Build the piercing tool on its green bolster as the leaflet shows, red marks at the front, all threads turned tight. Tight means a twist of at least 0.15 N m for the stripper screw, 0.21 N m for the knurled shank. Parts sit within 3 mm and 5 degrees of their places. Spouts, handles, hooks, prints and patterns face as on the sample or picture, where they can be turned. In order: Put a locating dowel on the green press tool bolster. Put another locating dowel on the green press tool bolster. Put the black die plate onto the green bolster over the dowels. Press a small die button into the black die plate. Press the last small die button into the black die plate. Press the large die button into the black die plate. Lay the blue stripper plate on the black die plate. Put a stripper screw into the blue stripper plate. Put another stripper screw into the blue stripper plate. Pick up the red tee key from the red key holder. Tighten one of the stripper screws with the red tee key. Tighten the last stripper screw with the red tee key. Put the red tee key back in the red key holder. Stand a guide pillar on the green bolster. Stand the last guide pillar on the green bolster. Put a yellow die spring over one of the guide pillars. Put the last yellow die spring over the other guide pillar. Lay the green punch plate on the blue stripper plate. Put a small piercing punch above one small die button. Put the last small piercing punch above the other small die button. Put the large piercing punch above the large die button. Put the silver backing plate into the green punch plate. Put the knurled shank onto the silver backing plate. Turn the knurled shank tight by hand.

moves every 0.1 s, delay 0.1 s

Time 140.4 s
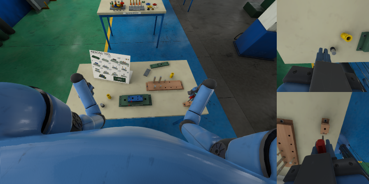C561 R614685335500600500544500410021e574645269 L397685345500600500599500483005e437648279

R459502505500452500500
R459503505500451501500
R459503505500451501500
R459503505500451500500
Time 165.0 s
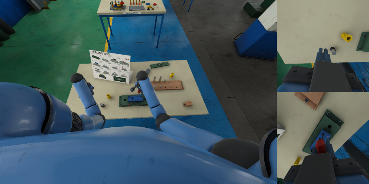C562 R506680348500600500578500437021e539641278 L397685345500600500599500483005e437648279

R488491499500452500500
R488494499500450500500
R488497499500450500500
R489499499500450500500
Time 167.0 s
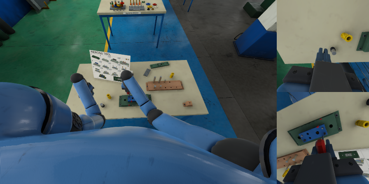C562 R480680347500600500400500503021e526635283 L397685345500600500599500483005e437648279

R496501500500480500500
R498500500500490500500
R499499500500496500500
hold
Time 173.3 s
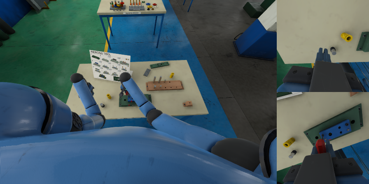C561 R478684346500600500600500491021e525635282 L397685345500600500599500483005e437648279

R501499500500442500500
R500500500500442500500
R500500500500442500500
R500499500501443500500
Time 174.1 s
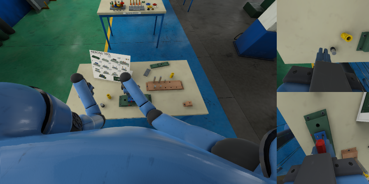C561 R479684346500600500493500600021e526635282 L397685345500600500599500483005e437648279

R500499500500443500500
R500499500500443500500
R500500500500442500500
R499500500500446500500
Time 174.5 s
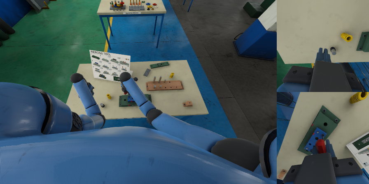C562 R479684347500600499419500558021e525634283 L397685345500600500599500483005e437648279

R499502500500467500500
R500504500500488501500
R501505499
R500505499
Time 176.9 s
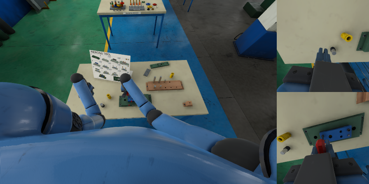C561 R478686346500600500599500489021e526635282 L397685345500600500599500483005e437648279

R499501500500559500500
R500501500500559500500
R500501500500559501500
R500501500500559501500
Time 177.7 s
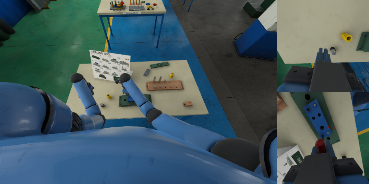C561 R478686347500600500467500405021e525635283 L397685345500600500599500483005e437648279

R500496500
R500491500500497500500
R500491500500469500500
R500496499500451500500
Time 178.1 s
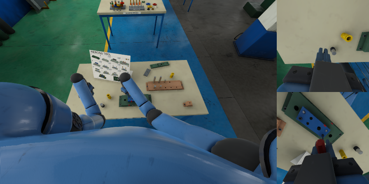C562 R478684347500600500446500416021e525634282 L397685345500600500599500483005e437648279

R500499499500444500500
R500500499500443500500
R500500500500443500500
R500500500500442500500
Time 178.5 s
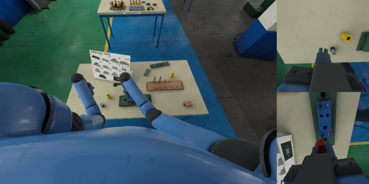C561 R478684346500600500527500404021e525634283 L397685345500600500599500483005e437648279

R501499500500442500500
R501499499500443501500
R501500499500443501500
R501500499500443500500
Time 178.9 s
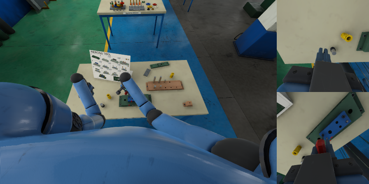C562 R478684346499600500591501459021e526635282 L397685345500600500599500483005e437648279

R500500500501443500500
R500499500501442500500
R500499500500442500500
R501500500500443499500
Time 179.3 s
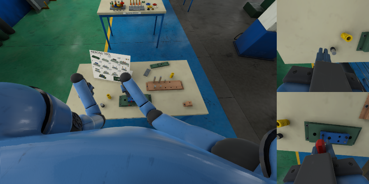C562 R478684346499600500590501544021e526635282 L397685345500600500599500483005e437648279

R501500500501443500500
R500499500500443500500
R500499500500442500500
R500500500500442500500
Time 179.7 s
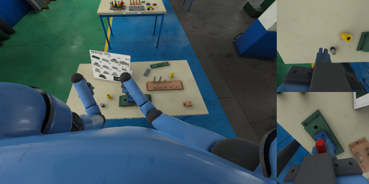C561 R479684346500600500525501597021e526635282 L397685345500600500599500483005e437648279

R500500500501443500500
R500499501501443500500
R500499500500443500500
R500499500500442500500
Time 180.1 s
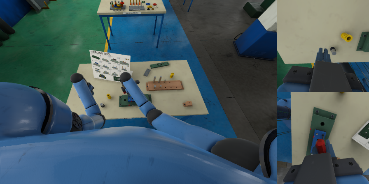C562 R479684347500600500441500581021e526635282 L397685345500600500599500483005e437648279

R500500500500443500500
R499500500500447500500
R499502500500467500500
R500504500500488500500
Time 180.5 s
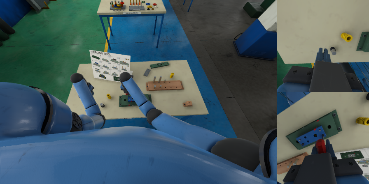C562 R478684347500600499401500515021e525634283 L397685345500600500599500483005e437648279

R500505500
R500505500
hold
R500501499
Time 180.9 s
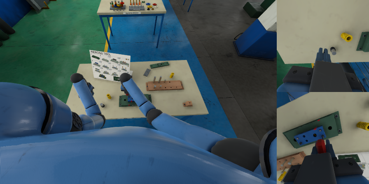C561 R478686347500600499401500510021e525634283 L397685345500600500599500483005e437648279

hold
hold
R501501500500524500500
R501501500500549501500
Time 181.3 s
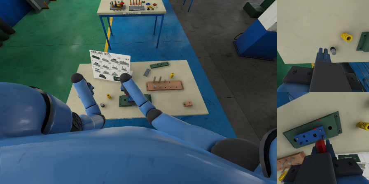C561 R478686347500600500401500515021e525634283 L397685345500600500599500483005e437648279

R501501499500559500500
R500501499500560500500
R500501499499559500500
R500501499499559500500
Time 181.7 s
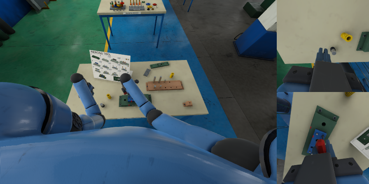C561 R478686347500600500448500585021e526635282 L397685345500600500599500483005e437648279

R500501499499559500500
R500501499500559500500
R500501499500559501500
R500501499500558501500
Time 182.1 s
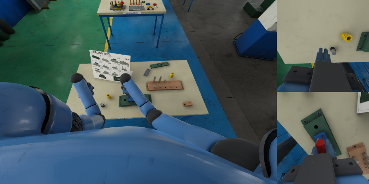C561 R479686346500600500534500594021e526635282 L397685345500600500599500483005e437648279

R500501500499558501500
R499501500499559500500
R499501500500559500500
R499501499500559500500
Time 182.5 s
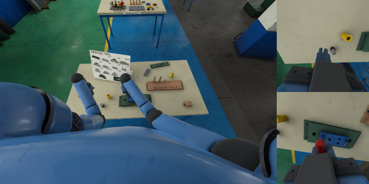C561 R478686346500600500595500533021e525635282 L397685345500600500599500483005e437648279

R500501500500559501500
R500501500500559501500
R500501500500559501500
R499501500500559500500
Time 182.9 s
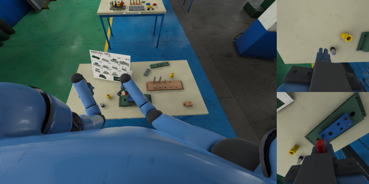C561 R478687346500600500585500447021e526635282 L397685345500600500599500483005e437648279

R499501500500559500500
R500501500500559500500
R500501501500558501500
R500501501499558501500
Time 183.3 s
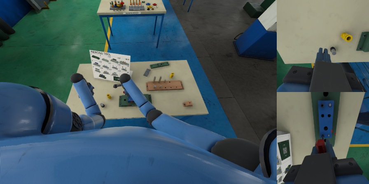C561 R478687346500600500511500401021e525635282 L397685345500600500599500483005e437648279

R500501500500559500500
R500500500500554500500
R500496500
R500491500500496500500
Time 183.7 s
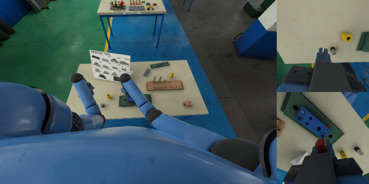C562 R478687347500600500437500422021e525635282 L397685345500600500599500483005e437648279

R500492500500468500500
R500497499500451500500
R500499499500444500500
R500499499500443500500
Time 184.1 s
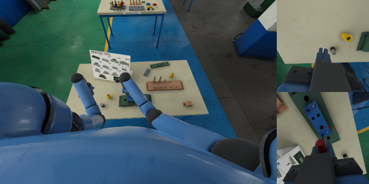C561 R478684346500600500485500401021e525634283 L397685345500600500599500483005e437648279

R500499500500443500500
R500500500500443500500
R500500500500443500500
R501499499500443500500
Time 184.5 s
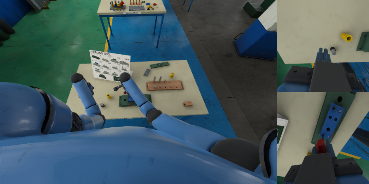C562 R478684346500600500565500424021e525635282 L397685345500600500599500483005e437648279

R501499499500443500500
R501500500500442500500
R501500500500442500500
R500499500500443500500
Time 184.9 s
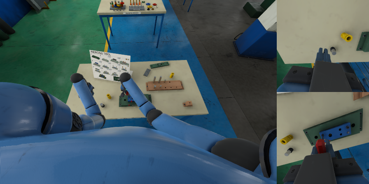C561 R478684346500600500600500502021e525635282 L397685345500600500599500483005e437648279

R500499500500443500500
R500500500500443500500
R501500500500442500500
R501499500500442501500
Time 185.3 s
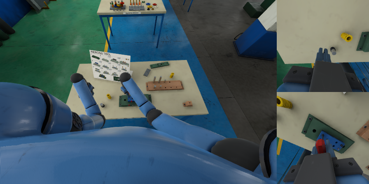C562 R478684346500600500563500577021e525635282 L397685345500600500599500483005e437648279

R500499500500443501500
R500500500501443500500
R500500500501442500500
R500499500501442500500
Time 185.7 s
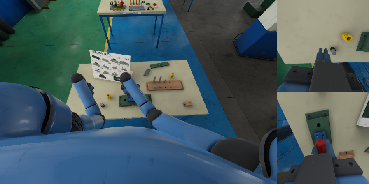C562 R479684346500600500482500598021e526635282 L397685345500600500599500483005e437648279

R500499501500443500500
R500500500500443500500
R499500500500442500500
R499500500501446500500
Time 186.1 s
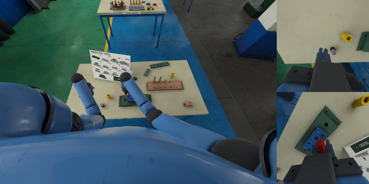C561 R479684347500600499413500549021e525634283 L397685345500600500599500483005e437648279

R500501500501467500500
R500504499500489500500
R500505500
R500505500
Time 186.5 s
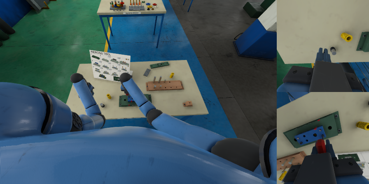C561 R478686347500600500401500510021e525635283 L397685345500600500599500483005e437648279

R500504500
R500501500500499500500
hold
hold
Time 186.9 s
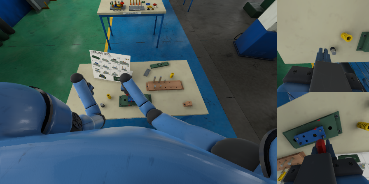C561 R478687347500600500400500510021e525634283 L397685345500600500599500483005e437648279

R500501500500525500500
R501501499500549500500
R501501499500558500500
R501501499500558500500
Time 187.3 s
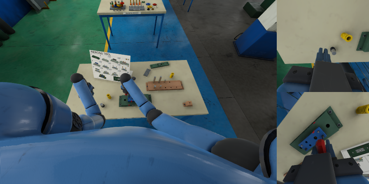C561 R478687347500600500415500553021e525635283 L397685345500600500599500483005e437648279

R500501499499559500500
R500501499499558500500
R500501499500558500500
R500501499500559501500
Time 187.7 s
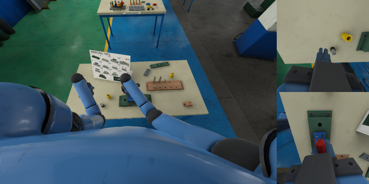C561 R479687347500600500487500599021e526635282 L397685345500600500599500483005e437648279

R500501499500559501500
R500501499499559500500
R500501499499558500500
R500501499500558500500
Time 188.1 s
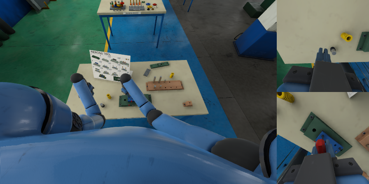C561 R478687346500600500569500572021e526635282 L397685345500600500599500483005e437648279

R499501499500558500500
R499501500500558501500
R500501500500557501500
R500501500500558501500
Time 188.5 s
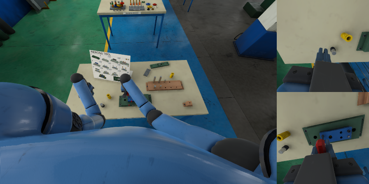C561 R478687346500600501600500493021e525635282 L397685345500600500599500483005e437648279

R499501500499558500500
R499501500499554500500
R500501500500535500500
hold
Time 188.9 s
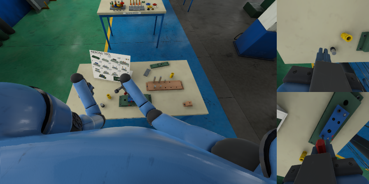C562 R478687346500600500566500425021e525635282 L397685345500600500599500483005e437648279

hold
hold
R500500500500496500500
R500499500501490500500
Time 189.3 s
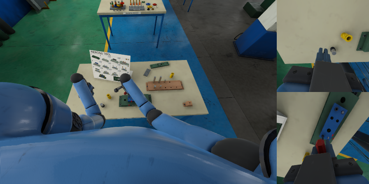C561 R478687346500600500563500422022e525635282 L397685345500600500599500483005e437648279

R500493500501492500500
R502485500
R513478499500501500500
R528477497500503500500
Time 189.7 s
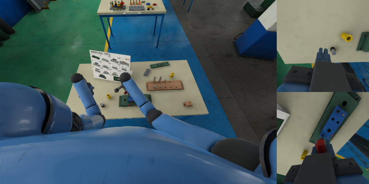C562 R479682346500600501569501428021e526635282 L397685345500600500599500483005e437648279

R545485495499506500500
R557496495499508500500
R562505495500509500500
R562510494500509499500
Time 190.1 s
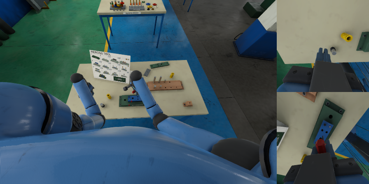C561 R500678345499600500562501421021e535640278 L397685345500600500599500483005e437648279

R562512494500508499500
R561512494500508499500
R561511494500509499500
R561509494500509500500
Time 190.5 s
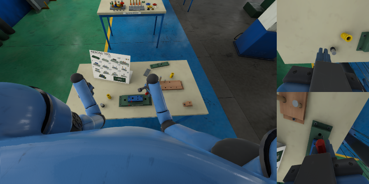C561 R527683342499600500551501414021e547646269 L397685345500600500599500483005e437648279

R562507494499509500500
R562506495499509499500
R562505495500508499500
R562503495500508499500
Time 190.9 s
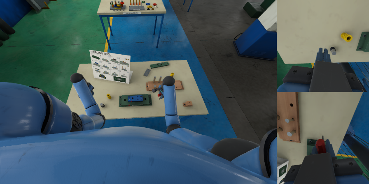C561 R554686340499600500539500408021e555648264 L397685345500600500599500483005e437648279

R562502495500509499500
R562501495500509499500
R563501495500509499500
R563500495500509499500
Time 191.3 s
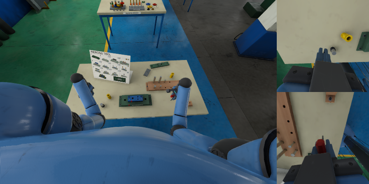C561 R581687338499600500526500403021e562648262 L397685345500600500599500483005e437648279

R562499495500509499500
R562498495500508499500
R560498495500508499500
R554498496500508499500
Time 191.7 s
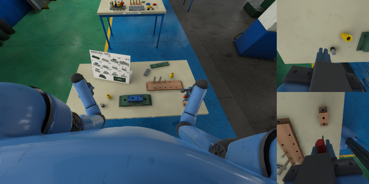C562 R608687335499600500513500401021e570646266 L397685345500600500599500483005e437648279

R539498497500505499500
R524498499500503499500
R511499500
R504499500
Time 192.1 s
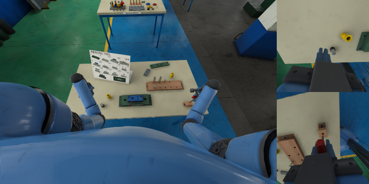C561 R623686334500600500506500400021e577644270 L397685345500600500599500483005e436648279

R501499500500500500500
hold
hold
hold
hold
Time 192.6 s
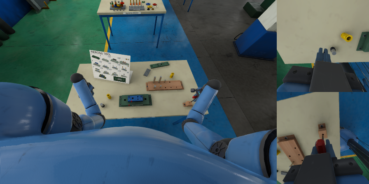C561 R624686334500600500506500400021e578643270 L397685345500600500599500483005e437648279

R499506499
R498513499
R499514499
R500512500
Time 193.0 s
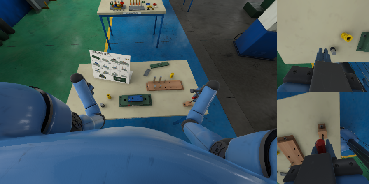C561 R623689334500600500506500400021e578644270 L397685345500600500599500483005e437648279

R500514500
R500517500
R500519499
R500518499
